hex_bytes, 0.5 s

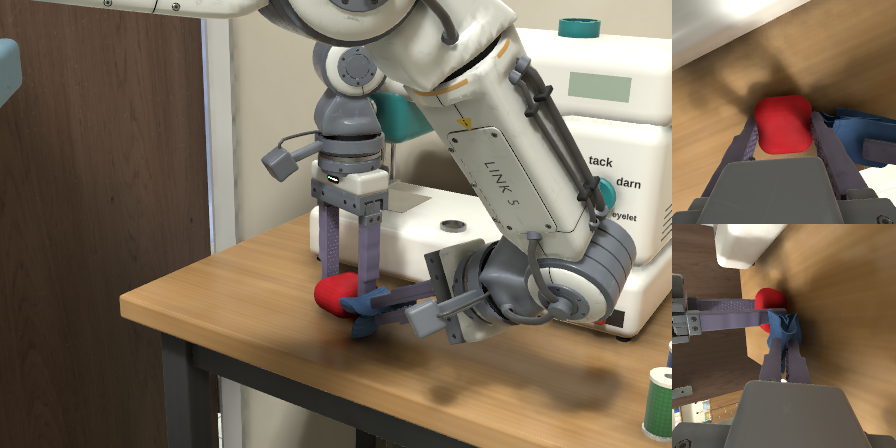R 52 348 744, -53 47 70, 28 88 -38, 4. L 16 365 824, 0 100 0, 60 0 -80, 52. Camera 1148, 0 33 94, 100 -1 0

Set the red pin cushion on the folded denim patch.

7FC89F7DF800800800F4F8057BD7E18008008005CC
